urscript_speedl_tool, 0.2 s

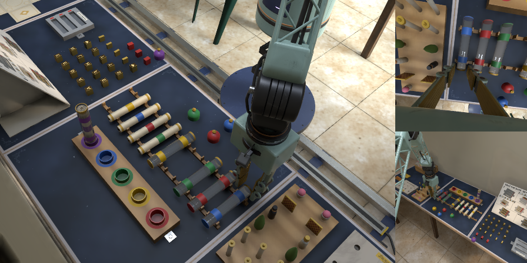R 173 850 483, 0 100 1, -66 0 75, 40. Base. Camera 896, 4 79 61, 100 -5 0

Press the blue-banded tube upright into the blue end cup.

speedl(in_tool([0.001, 0.001, 0.021, 0.00, 0.00, 0.00]), a=5)
rq_move(197)
set_base([0.000, 0.000, 0.00])
